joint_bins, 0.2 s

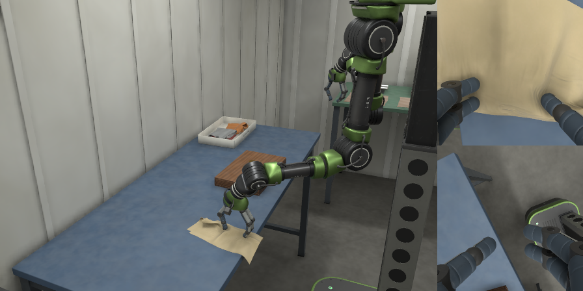R joints 64 -3 135 28 -102 147, 278 -509 1129, -1 0 -100, -95 30 1, 30, tips 0 -24 146, 12 23 147, -12 23 147. L joints 38 -4 92 29 -60 130, 429 434 877, -1 0 -100, 100 -6 -1, 66, tips 0 43 145, 12 -41 147, -12 -41 147. Torso joints 783. Base. Camera -38 1556 1690, 40 -84 -38, -91 -42 -1

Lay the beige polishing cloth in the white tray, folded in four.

128 128 128 128 128 128 61 128 128 128 128 128 128 128 128 128 129 127 134 127 123 130 132 128 128 128 128 128 128 128 128 128 128 128 128 128
